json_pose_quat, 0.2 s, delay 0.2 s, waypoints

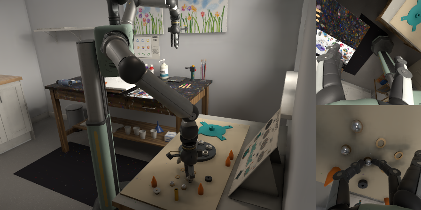R 387 -538 828, -1 4 -100, -14 99 4, 17, tips 0 -18 145, 23 103 129, 0 16 147, -23 103 129. L 426 387 1311, 0 0 -100, 0 -100 0, 126, tips 0 76 145, 23 -74 147, 0 -74 147, -23 -74 147. Base. Camera 267 -1434 1491, 0 94 -33, 100 -2 -5
{"right": {"position": [0.387, -0.538, 0.828], "rotation": [0.004, 0.068, -0.997, -0.018], "gripper": 0.017, "thumb": [0.000, -0.018, 0.145], "index": [0.023, 0.103, 0.129], "middle": [0.000, 0.016, 0.147], "ring": [-0.023, 0.103, 0.129]}, "left": {"position": [0.426, 0.387, 1.311], "rotation": [0.001, -1.000, 0.000, 0.001], "gripper": 0.126, "thumb": [0.000, 0.076, 0.145], "index": [0.023, -0.074, 0.147], "middle": [0.000, -0.074, 0.147], "ring": [-0.023, -0.074, 0.147]}, "base": [0.000, 0.000, 0.000]}

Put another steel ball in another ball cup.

{"right": {"rotation": [0.003, 0.069, -0.997, -0.017], "gripper": 0.000, "thumb": [0.000, -0.010, 0.141], "index": [0.023, 0.098, 0.134], "middle": [0.000, 0.002, 0.141], "ring": [-0.023, 0.097, 0.134]}, "left": {"position": [0.425, 0.387, 1.311], "rotation": [0.000, -1.000, 0.000, 0.001]}}
